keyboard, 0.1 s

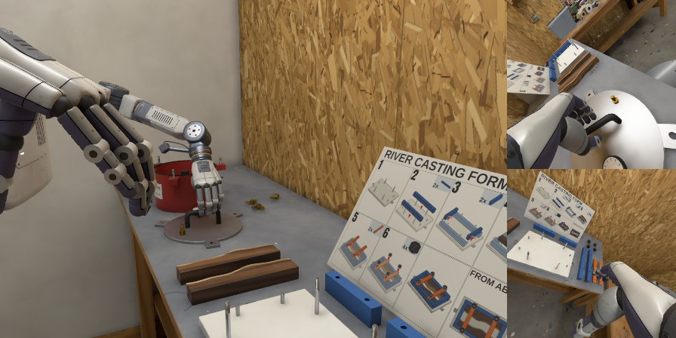R -155 103 326, 0 100 0, 99 0 12, 96, tips 15 -12 123, 21 106 124, 4 106 125, -13 107 122, -28 104 102. L -154 394 1115, 0 100 0, -29 0 96, 28, tips 15 -25 124, 21 -68 126, 4 -68 125, -12 -69 122, -28 -70 109. Camera 450, 0 24 97, 100 2 0

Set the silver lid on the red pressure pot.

L> f1 x5
